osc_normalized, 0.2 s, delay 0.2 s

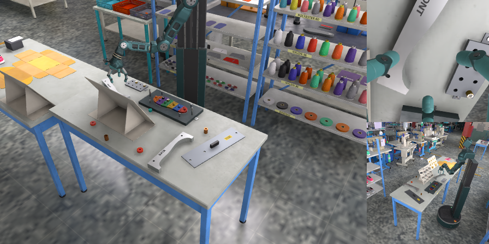R 273 -471 108, 1 1 -100, -68 73 1, 86, tips 0 -51 153, 44 26 152, -44 26 153. Base. Camera 2080 200 1204, -78 -10 -62, -11 99 -1

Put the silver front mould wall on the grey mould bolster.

[-0.007, -0.052, 0.004, 0.000, 0.002, -0.019, -0.16, 0.000, 0.000, 0.000, 0.000, 0.000, 0.000, 0.000, 0.000, 0.000, 0.000, 0.000, 0.000]
